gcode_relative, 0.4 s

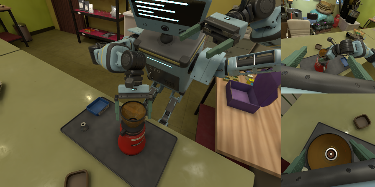R 567 125 227, 42 39 -82, 68 -73 1, 110. L 403 218 490, 79 -45 -42, -49 -87 2, 110. Base. Camera 821 310 633, -62 -40 -67, -60 80 7

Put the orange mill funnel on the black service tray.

T1 G91 G1 X0.0 Y0.0 Z0.0 A0.0 B0.0 C0.0 S96.0
